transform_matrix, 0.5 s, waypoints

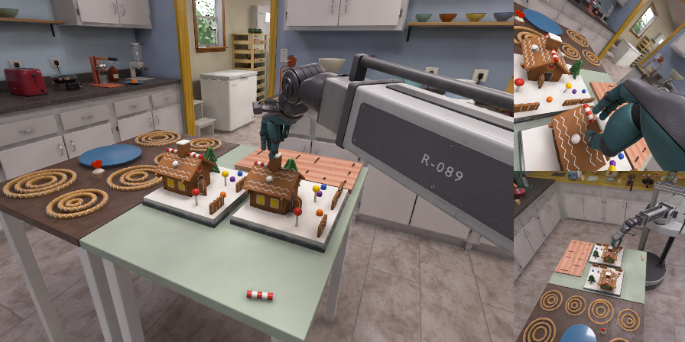R 678 -194 193, 14 -4 -99, 87 -47 14, 27, tips 15 27 122, 24 70 123, 7 68 123, -9 31 78, -18 33 70. Base. Camera 186 314 452, 66 -63 -41, -68 -73 1
matrix: 0.466 0.874 0.137 0.678 0.884 -0.465 -0.037 -0.194 0.031 0.138 -0.990 0.193; gripper: 0.027; thumb: 0.015 0.027 0.122; index: 0.024 0.070 0.123; middle: 0.007 0.068 0.123; ring: -0.009 0.031 0.078; little: -0.018 0.033 0.070
base: 0.000 0.000 0.000

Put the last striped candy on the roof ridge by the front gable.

matrix: -0.069 0.979 0.192 0.658 0.996 0.077 -0.037 -0.155 -0.051 0.189 -0.981 0.177; gripper: 0.022; thumb: 0.015 0.032 0.121; index: 0.024 0.069 0.123; middle: 0.007 0.066 0.122; ring: -0.008 0.031 0.076; little: -0.017 0.032 0.069
